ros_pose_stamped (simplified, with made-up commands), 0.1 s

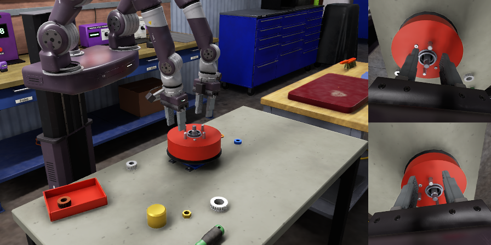R 396 -34 176, 2 11 -99, -91 40 3, 49. L 450 103 180, -5 -14 -99, 94 -35 0, 42. Base. Camera 869 -1058 668, -36 84 -40, 92 39 -1
right_pose: {position: {x: 0.3962, y: -0.0344, z: 0.1759}, orientation: {x: -0.545, y: 0.837, z: 0.042, w: 0.039}}
right_gripper: {position: 0.0487}
left_pose: {position: {x: 0.4501, y: 0.1026, z: 0.1799}, orientation: {x: 0.819, y: 0.569, z: -0.058, w: 0.043}}
left_gripper: {position: 0.0423}
base: {forward: 0.0000, left: 0.0000, turn_left: 0.000}

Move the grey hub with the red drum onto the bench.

right_pose: {position: {x: 0.4096, y: -0.0062, z: 0.1809}, orientation: {x: -0.564, y: 0.822, z: 0.047, w: 0.057}}
left_pose: {position: {x: 0.4504, y: 0.1025, z: 0.1798}, orientation: {x: 0.819, y: 0.569, z: -0.058, w: 0.043}}
base: {forward: 0.0001, left: 0.0000, turn_left: 0.000}
